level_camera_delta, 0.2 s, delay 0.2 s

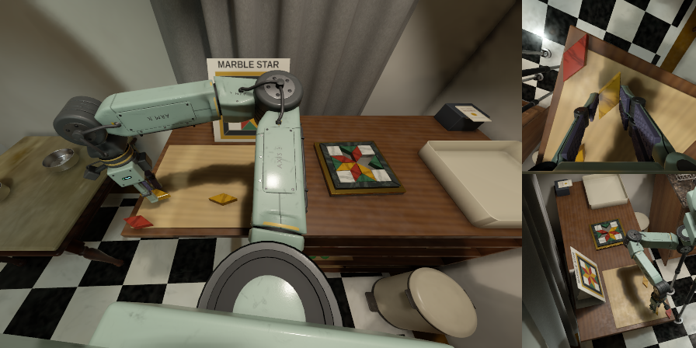R -324 441 278, 0 100 0, -39 0 92, 34. Base. Camera 1303, 0 79 61, 100 0 0

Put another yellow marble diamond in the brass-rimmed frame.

R500492500500500500467 B500500500
